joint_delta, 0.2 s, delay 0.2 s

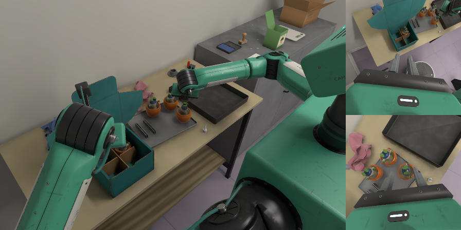R joints 75 36 -88 100 -134 98 111, 656 -223 165, 37 -39 -84, -74 -67 -1, 54. L joints 48 67 -8 138 -85 98 26, 430 296 433, 47 -33 -82, -56 -83 1, 22. Torso joints 695. Base. Camera 31 467 906, 52 -52 -68, -68 -74 4

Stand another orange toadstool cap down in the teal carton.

R492505494499490484492500 L502499499500500501501500 B500500500
